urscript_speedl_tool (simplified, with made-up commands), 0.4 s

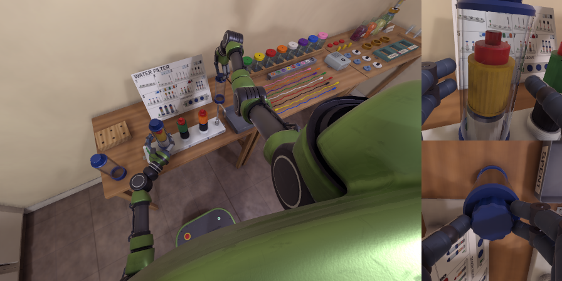R 61 622 807, 0 100 0, 54 0 -84, 40, tips 0 -30 145, 12 27 147, -12 27 146. L -247 667 408, -13 0 99, 99 0 13, 70, tips 0 43 145, 12 -44 147, -12 -44 147. Base. Camera 831, 0 87 50, 100 0 0

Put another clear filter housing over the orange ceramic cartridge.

right: speedl(in_tool([-0.007, 0.009, -0.045, 0.00, 0.00, -0.04]), a=5)
right: rq_move(210)
right: set_thumb([0.000, 0.027, -0.007])
right: set_index([0.000, -0.021, -0.007])
right: set_middle([0.000, -0.020, -0.004])
left: speedl(in_tool([0.001, 0.000, -0.101, 0.00, 0.00, 0.00]), a=5)
left: rq_move(73)
left: set_thumb([0.000, 0.014, 0.000])
left: set_index([0.000, -0.010, 0.000])
left: set_middle([0.000, -0.010, 0.000])
set_base([0.000, 0.000, 0.000])
